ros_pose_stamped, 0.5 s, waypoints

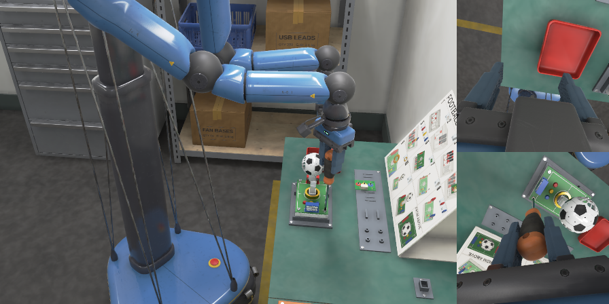R 551 149 207, 0 0 -100, -98 21 0, 33. L 341 408 114, 0 0 -100, 59 -81 0, 82. Base. Camera 1123 -776 1045, -57 56 -60, 72 70 -3
right_pose: {position: {x: 0.5511, y: 0.1494, z: 0.2067}, orientation: {x: 0.629, y: -0.777, z: -0.002, w: 0.000}}
right_gripper: {position: 0.0332}
left_pose: {position: {x: 0.3412, y: 0.4083, z: 0.1144}, orientation: {x: -0.951, y: -0.311, z: -0.001, w: 0.002}}
left_gripper: {position: 0.0825}
base: {forward: 0.0000, left: 0.0000, turn_left: 0.000}

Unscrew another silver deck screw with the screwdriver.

right_pose: {position: {x: 0.5518, y: 0.1512, z: 0.2025}, orientation: {x: 0.957, y: -0.291, z: 0.001, w: -0.001}}
right_gripper: {position: 0.0000}
left_pose: {position: {x: 0.3420, y: 0.4085, z: 0.1141}, orientation: {x: -0.951, y: -0.311, z: 0.000, w: 0.002}}
base: {forward: 0.0000, left: 0.0001, turn_left: 0.000}
